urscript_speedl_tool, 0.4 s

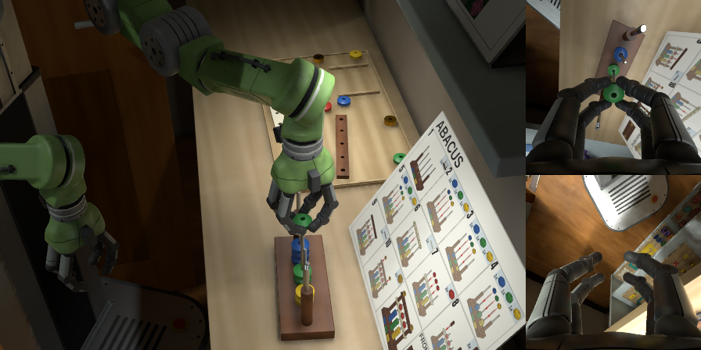R -338 918 799, 0 100 0, 69 0 72, 30, tips 18 -23 146, 18 23 147, -18 23 147, -18 -23 147. L 34 806 800, 0 100 0, 93 0 37, 6, tips 19 11 145, 18 -11 145, -18 -9 145, -18 11 145. Base. Camera 982, -2 66 75, 100 4 0

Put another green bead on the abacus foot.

speedl(in_tool([0.000, 0.000, 0.000, 0.00, 0.00, 0.00]), a=5) # right
rq_move(194) # right
set_thumb([0.000, 0.000, 0.000]) # right
set_index([0.000, 0.000, 0.000]) # right
set_middle([0.000, 0.000, 0.000]) # right
set_ring([0.000, 0.000, 0.000]) # right
speedl(in_tool([-0.001, -0.002, 0.117, 0.00, 0.00, 0.00]), a=5) # left
rq_move(255) # left
set_thumb([0.000, 0.000, 0.000]) # left
set_index([0.000, 0.000, 0.000]) # left
set_middle([0.000, 0.000, 0.000]) # left
set_ring([0.000, 0.000, 0.000]) # left
set_base([0.000, 0.000, 0.000])
